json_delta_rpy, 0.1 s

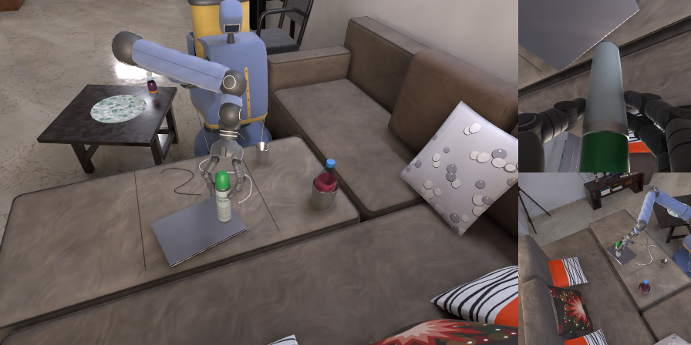R 951 -305 246, 51 -29 -81, 51 86 1, 41, tips 0 -33 176, 15 32 178, -15 29 178. Camera 1680 -455 1018, -68 26 -68, 35 94 1

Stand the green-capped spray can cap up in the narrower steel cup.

{"arm": {"position": {"x": -18.5, "y": 14.6, "z": 1.1}, "grip": 0.17}}
